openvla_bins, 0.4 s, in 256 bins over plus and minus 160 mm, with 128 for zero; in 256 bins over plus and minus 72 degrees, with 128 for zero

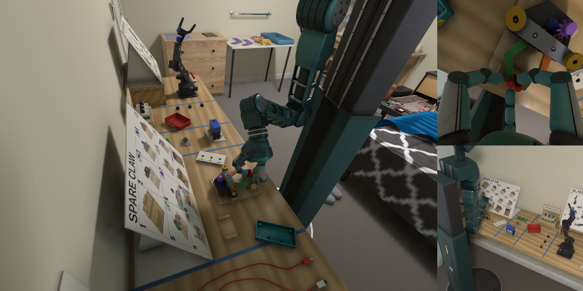R 114 107 689, -6 80 59, -33 -58 75, 27, tips 0 -22 136, 19 11 136, -19 11 136. Base. Camera 565, 5 -77 -64

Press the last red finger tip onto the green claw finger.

118 109 105 117 119 133 48 128 128 128 128 128 128 128 128 128 128 128 128
